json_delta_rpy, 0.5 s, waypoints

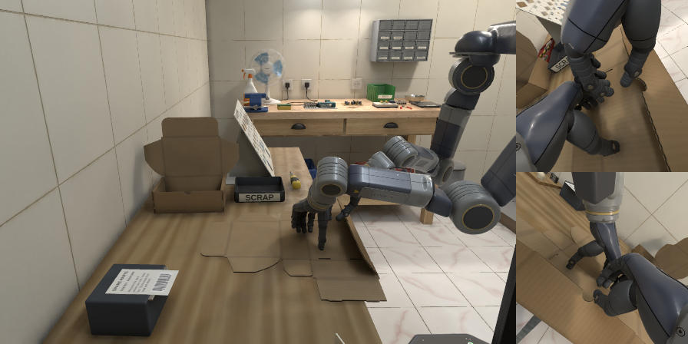R 489 -11 859, 29 4 -96, 95 13 29, 12, tips 18 41 121, 21 67 125, 4 68 125, -12 69 122, -28 70 109. L 551 18 817, 1 0 -100, -22 97 0, 75, tips 16 -1 125, 21 -91 125, 4 -91 125, -12 -92 122, -27 -92 108. Base. Camera 699 873 1289, 0 -95 -32, -100 1 -1

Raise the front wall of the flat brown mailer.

{"right": {"position": {"x": -0.9, "y": 0.4, "z": -10.2}, "rotation": {"roll": -0.3, "pitch": 0.8, "yaw": 0.0}, "grip": 0.55, "thumb": {"thumb_x": -5.7, "thumb_y": -40.7, "thumb_z": 3.5}, "index": {"index_x": 0.0, "index_y": 1.4, "index_z": 0.3}, "middle": {"middle_x": 0.0, "middle_y": 0.7, "middle_z": 0.3}, "ring": {"ring_x": 0.0, "ring_y": 1.3, "ring_z": 0.0}, "little": {"little_x": 0.0, "little_y": 0.6, "little_z": 0.0}}, "left": {"position": {"x": -1.7, "y": 1.8, "z": -11.4}, "rotation": {"roll": -0.1, "pitch": 0.7, "yaw": 0.2}, "grip": 0.61, "thumb": {"thumb_x": -0.7, "thumb_y": -5.3, "thumb_z": 0.1}, "index": {"index_x": -0.4, "index_y": 2.3, "index_z": 0.4}, "middle": {"middle_x": -0.1, "middle_y": 2.4, "middle_z": 0.1}, "ring": {"ring_x": 0.0, "ring_y": 0.1, "ring_z": 0.0}, "little": {"little_x": -0.2, "little_y": -1.5, "little_z": -0.2}}, "base": {"forward": -0.4, "left": 0.5, "turn_left": 0.0}}
